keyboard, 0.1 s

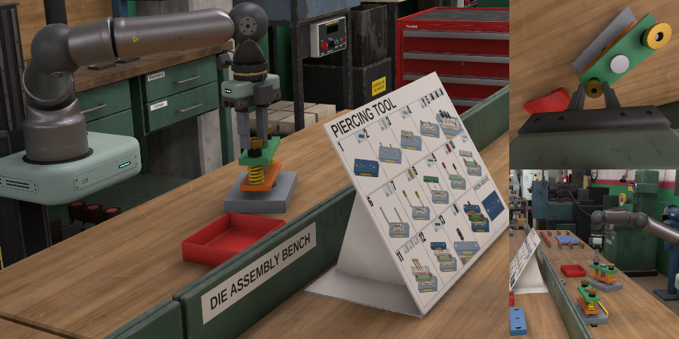R -24 415 1575, 0 100 0, 74 0 67, 33. Base. Camera 552, -2 29 96, 100 5 0

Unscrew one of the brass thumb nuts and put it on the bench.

> x12
